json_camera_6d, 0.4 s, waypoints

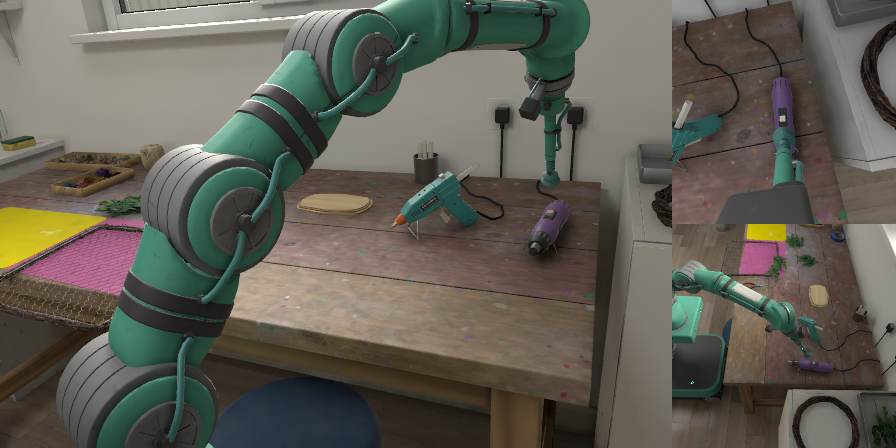R 387 -79 1009, 27 66 70, 89 10 -44, 40. Camera 478, -9 -92 -38
{"arm": {"position": [0.387, -0.079, 1.009], "rotation": [0.360, -0.746, 0.561, 0.892, 0.099, -0.440], "gripper": 0.040}}

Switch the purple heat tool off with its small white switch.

{"arm": {"position": [0.402, -0.073, 1.050], "rotation": [0.343, -0.786, 0.515, 0.892, 0.101, -0.440], "gripper": 0.040}}
